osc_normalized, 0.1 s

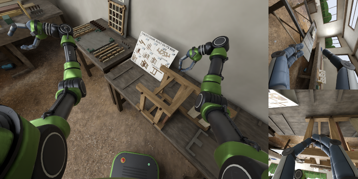R 704 -236 1077, -24 40 -88, -64 -75 -17, 2, tips 0 -12 145, 12 6 146, -12 10 146. L 565 687 1292, -54 80 -26, 14 39 91, 51, tips 0 35 145, 12 -34 146, -12 -34 147. Base. Head 8 55. Camera 108 11 1630, 56 8 -82, 14 -99 0

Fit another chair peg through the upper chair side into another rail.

[0.008, 0.064, -0.005, 0.036, 0.000, 0.016, 1.00, 0.000, 0.000, 0.000, 0.000, 0.000, 0.000, 0.000, 0.000, 0.000, 0.000, 0.000, 0.000, 0.000, 0.000, 0.000, 0.18, 0.000, 0.000, 0.000, 0.000, 0.000, 0.000, 0.000, 0.000, 0.000, 0.000, 0.000, 0.000, 0.000, 0.000]
